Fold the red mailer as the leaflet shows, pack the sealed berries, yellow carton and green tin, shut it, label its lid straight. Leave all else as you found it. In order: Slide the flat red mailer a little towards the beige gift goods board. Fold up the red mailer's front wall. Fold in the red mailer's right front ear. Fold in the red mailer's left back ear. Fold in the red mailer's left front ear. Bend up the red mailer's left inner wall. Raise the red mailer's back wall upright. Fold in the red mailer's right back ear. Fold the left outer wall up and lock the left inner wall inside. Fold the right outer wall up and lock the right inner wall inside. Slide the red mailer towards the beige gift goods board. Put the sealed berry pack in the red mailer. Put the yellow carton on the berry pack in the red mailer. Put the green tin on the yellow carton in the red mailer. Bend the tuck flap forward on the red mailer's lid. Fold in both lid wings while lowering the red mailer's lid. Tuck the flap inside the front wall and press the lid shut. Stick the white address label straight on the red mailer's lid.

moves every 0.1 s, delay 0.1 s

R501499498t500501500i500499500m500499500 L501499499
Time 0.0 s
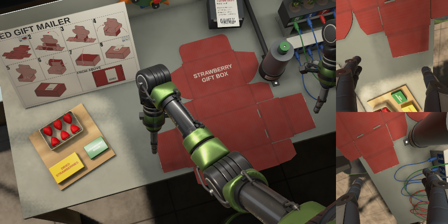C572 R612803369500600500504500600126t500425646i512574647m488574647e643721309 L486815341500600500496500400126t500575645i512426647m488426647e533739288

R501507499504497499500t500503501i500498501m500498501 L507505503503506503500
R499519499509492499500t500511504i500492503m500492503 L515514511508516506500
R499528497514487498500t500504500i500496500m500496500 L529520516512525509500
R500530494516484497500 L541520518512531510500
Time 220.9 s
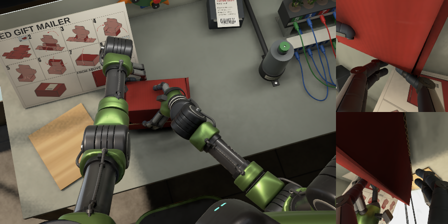C572 R484813357447583515480505402105t500436645i512559646m488558647e570752271 L471824387544589510412545485014t500516645i512485646m488485646e462729306

R501518492489504501500t500502502 Li500499500
R502520492t500505502
R503521493t500508503
Rt500511503 Lt500499501
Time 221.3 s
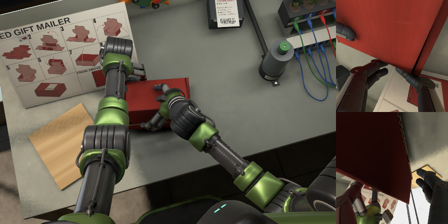C572 R484813356446583515477502403114t500430643i512561646m488561647e570752271 L471824387544589510412545485014t500516645i512485646m488485646e462729306

Rt500513504 Li500500501
Rt500514504
Rt500515504
Rt500517504
Rt500518505
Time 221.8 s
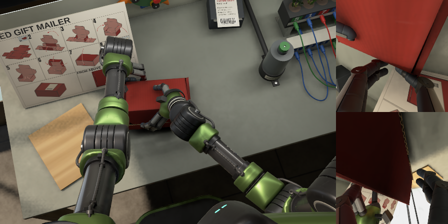C572 R484813356446583516477504403112t500431644i512561646m488561647e570752271 L471823387544589510412545485014t500516646i512485647m488485646e462729306

R504517495489501499500t500510503i500498500m500498500 Lt500500499
R504513497t500515504i500492501m500493501
R504508499489500498500t500522504i500486502m500487502 Li500499500
R504505501490500498500t500533503i500480501m500480501 Lt500501500
R504502502491500498500t500530502
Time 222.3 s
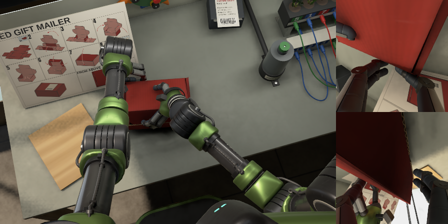C572 R484812357447584514477502403099t500435644i512551648m488552648e569752271 L471824387544589510412545485014t500516645i512485647m488485646e462729306

R503500502492500498500t500529501i500488499m500487499
R503499502494500498500t500529500i500488499m500487499
R501496503495499498500t500521499i500488498m500485498
R501495503i500493499m500487499
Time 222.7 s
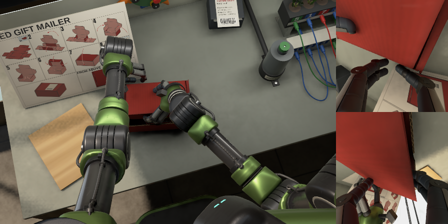C572 R485812359449586511478499402074t500452646i512540647m488547648e568752273 L471824387544590509412545485015t500516645i512484647m488485646e462729306

R501495504497499499500t500512499i500495499m500488499 Li500501500
R501495505t500508500i500498500m500491499
R501496506498500499500t500501500i500503500m500496499
R501497505499500499500t500494500i500509500m500502499
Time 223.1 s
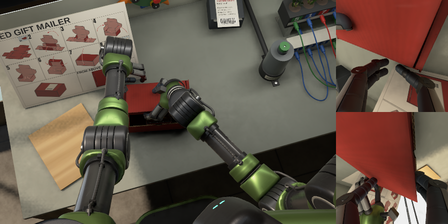C572 R485810360450586508479497402064t500459645i512537646m488544647e567752274 L471824387544589509412545485014t500516645i512485647m488485646e462729306

R501498503499500499500t500492500i500511500m500504500
Rt500493500i500509500m500503500
Rt500495500i500506500
Rt500498500
